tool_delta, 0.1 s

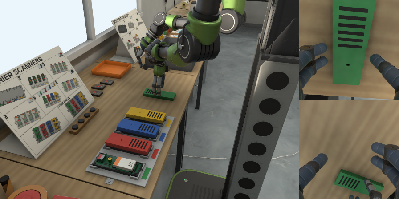R -3 517 1229, 0 100 0, 98 0 20, 67, tips 0 -43 145, 12 42 147, -12 42 146. L 49 583 1070, 1 100 0, 32 0 95, 66, tips 0 42 145, 12 -41 147, -12 -41 147. Base. Camera 623, 0 52 86, 100 0 0

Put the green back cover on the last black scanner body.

R500500500500500500501t500499500i500500500m500500500 L501500520500500500499t500500500i500499500m500499500 B500500500
